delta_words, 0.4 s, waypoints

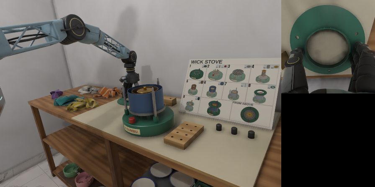R -93 383 1246, 0 100 0, -66 0 75, 152, tips 0 -93 176, 30 91 178, 0 91 178, -30 91 178. Camera 419, -3 28 96, 99 12 0

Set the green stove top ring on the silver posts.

R right 0 close 15t500512500i500487500m500487500r500487500
